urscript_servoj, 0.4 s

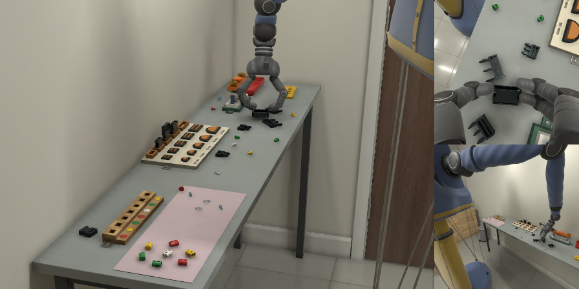R joints -10 95 -46 87 -31 27 94, 357 -817 39, 5 33 -94, 100 -8 3, 43, tips 0 -35 160, 15 26 158, -15 36 161. Torso joints 881. Base. Camera 647 1338 722, -6 -93 -35, -100 6 1
servoj([-0.1756, 1.6575, -0.8018, 1.5098, -0.5413, 0.4675, 1.6428])
rq_move(183)
set_thumb([0.000, -0.035, 0.160])
set_index([0.015, 0.026, 0.158])
set_middle([-0.015, 0.036, 0.161])
set_torso([0.881])
set_base([0.000, 0.000, 0.0000])

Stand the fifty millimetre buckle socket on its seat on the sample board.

servoj([-0.1730, 1.6085, -1.0024, 1.3100, 0.0060, 0.9262, 2.0954])
rq_move(207)
set_thumb([0.000, -0.028, 0.157])
set_index([0.015, 0.026, 0.159])
set_middle([-0.015, 0.025, 0.158])
